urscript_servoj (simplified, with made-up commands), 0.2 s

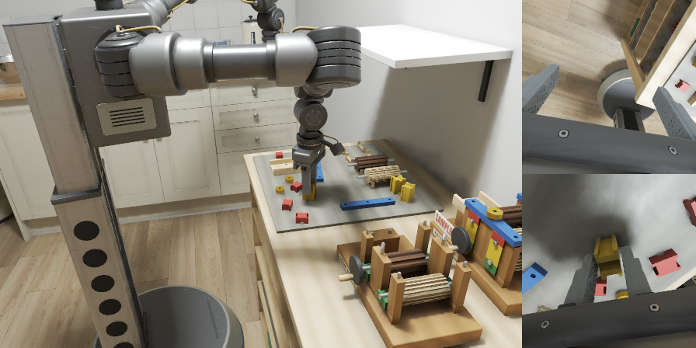R joints 92 26 -115 108 -67 -5 37, 473 -196 48, 0 0 -100, -73 -68 0, 29. L joints 118 34 -125 97 -70 21 149, 552 310 220, 0 0 -100, 0 -100 0, 110. Torso joints 742. Base. Camera 85 -1048 575, 25 85 -46, 95 -31 -5
right: servoj([1.6128, 0.4581, -2.0069, 1.8888, -1.1638, -0.0909, 0.6509])
right: rq_move(187)
left: servoj([2.0627, 0.5998, -2.1776, 1.6868, -1.2135, 0.3628, 2.5996])
left: rq_move(0)
set_torso([0.742])
set_base([0.000, 0.000, 0.0000])

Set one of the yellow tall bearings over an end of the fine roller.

right: servoj([1.6102, 0.4576, -2.0073, 1.8849, -1.1624, -0.0918, 0.6479])
right: rq_move(255)
left: servoj([2.0624, 0.5992, -2.1778, 1.6856, -1.2135, 0.3632, 2.5990])
set_base([0.000, 0.000, 0.0003])
